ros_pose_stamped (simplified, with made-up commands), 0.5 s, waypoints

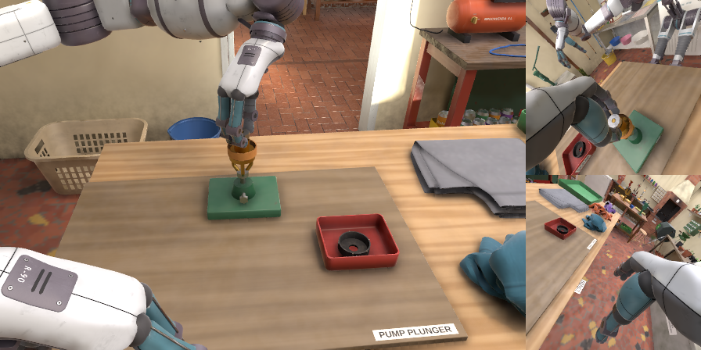R 684 -201 217, 0 0 -100, 100 0 0, 119, tips 21 -14 152, 30 130 154, 6 130 155. L 795 296 185, -1 1 -100, 42 91 0, 29, tips 20 -32 153, 34 -80 155, 9 -82 155. Camera 812 -402 581, 3 81 -58, 100 -3 0
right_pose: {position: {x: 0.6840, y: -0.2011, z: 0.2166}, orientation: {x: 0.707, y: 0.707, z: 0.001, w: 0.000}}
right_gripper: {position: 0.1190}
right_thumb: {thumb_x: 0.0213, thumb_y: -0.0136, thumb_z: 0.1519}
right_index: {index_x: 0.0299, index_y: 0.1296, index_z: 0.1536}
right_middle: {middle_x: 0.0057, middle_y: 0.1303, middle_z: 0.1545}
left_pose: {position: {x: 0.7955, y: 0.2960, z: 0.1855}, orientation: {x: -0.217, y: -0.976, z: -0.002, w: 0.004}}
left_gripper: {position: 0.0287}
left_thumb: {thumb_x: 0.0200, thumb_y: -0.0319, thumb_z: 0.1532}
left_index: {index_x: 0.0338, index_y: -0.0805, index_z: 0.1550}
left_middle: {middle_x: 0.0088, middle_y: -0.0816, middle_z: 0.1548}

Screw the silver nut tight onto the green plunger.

right_pose: {position: {x: 0.6841, y: -0.2013, z: 0.2165}, orientation: {x: 0.707, y: 0.707, z: 0.001, w: 0.000}}
left_pose: {position: {x: 0.7956, y: 0.2966, z: 0.1855}, orientation: {x: -0.217, y: -0.976, z: -0.002, w: 0.004}}
left_gripper: {position: 0.0069}
left_thumb: {thumb_x: 0.0236, thumb_y: -0.0596, thumb_z: 0.1448}
left_index: {index_x: 0.0317, index_y: -0.0645, index_z: 0.1497}
left_middle: {middle_x: 0.0082, middle_y: -0.0651, middle_z: 0.1493}
